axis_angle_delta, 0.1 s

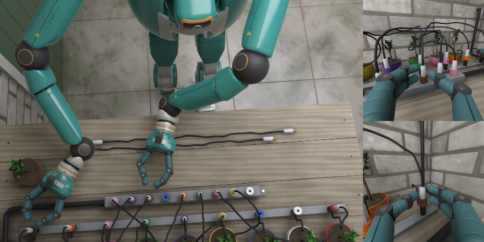R 646 -487 83, 81 -58 0, -58 -81 4, 17, tips 0 -18 145, 12 16 146, -12 17 146. L 565 -153 76, 95 -30 -3, -30 -95 -9, 17, tips 0 18 146, 12 -17 146, -12 -17 146. Base. Camera 706 -79 1221, -27 2 -96, 8 100 0

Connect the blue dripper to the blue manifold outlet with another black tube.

right position: -2.0 1.4 0.4; rotation: -0.76 0.42 -0.50 7.0; gripper: 1.6; index: 0.0 0.1 0.0; middle: 0.0 -0.1 0.0
left position: -3.1 0.9 1.9; rotation: -0.06 0.63 -0.77 4.9; gripper: 1.7; thumb: 0.0 0.0 0.0; index: 0.0 0.0 0.0; middle: 0.0 0.0 0.0
base: 0.0 0.0 0.0
